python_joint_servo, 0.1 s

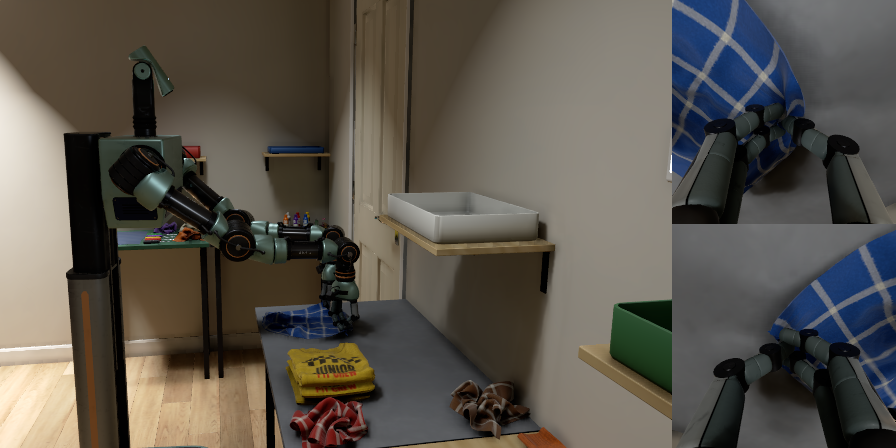R joints 46 -12 40 -6 -86 -131, 629 -102 793, 0 5 -100, -77 64 3, 0, tips 0 2 141, 12 4 143, -12 -5 144. L joints 43 -15 46 -8 -88 -135, 617 82 792, 1 -6 -100, 82 57 -2, 0, tips 0 6 145, 12 -8 145, -12 -4 147. Torso joints 721. Base. Camera 431 -1788 1413, 10 98 -18, 100 -10 1
right.servo_j([0.805, -0.217, 0.704, -0.106, -1.508, -2.287])
right.gripper.move(0.000)
right.move_thumb(0.000, 0.002, 0.141)
right.move_index(0.012, 0.004, 0.143)
right.move_middle(-0.012, -0.005, 0.144)
left.servo_j([0.743, -0.256, 0.799, -0.134, -1.536, -2.360])
left.gripper.move(0.000)
left.move_thumb(0.000, 0.006, 0.145)
left.move_index(0.012, -0.008, 0.145)
left.move_middle(-0.012, -0.004, 0.147)
torso.move(0.721)
base.move(0.000, 0.000, 0.000)

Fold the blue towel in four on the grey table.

right.servo_j([0.789, -0.219, 0.787, -0.096, -1.581, -2.326])
right.move_thumb(0.000, 0.017, 0.131)
right.move_index(0.012, -0.006, 0.138)
right.move_middle(-0.012, -0.020, 0.135)
left.servo_j([0.737, -0.259, 0.864, -0.134, -1.603, -2.309])
left.move_thumb(0.000, -0.017, 0.131)
left.move_index(0.012, 0.006, 0.138)
left.move_middle(-0.012, 0.018, 0.135)
